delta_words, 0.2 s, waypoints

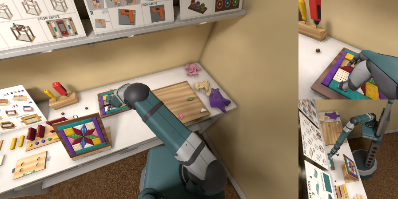R -327 807 482, -38 92 -12, -31 0 95, 40, tips 15 9 124, 15 84 126, 7 43 74. Base. Head 9 56. Camera 864, 0 83 56, 100 0 0

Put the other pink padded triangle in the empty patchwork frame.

R right 28 up 15 near 3 tipaway 1 ccw 1 tipright 3 open 1t500499500i500500500m500500499 B500500500 E500500
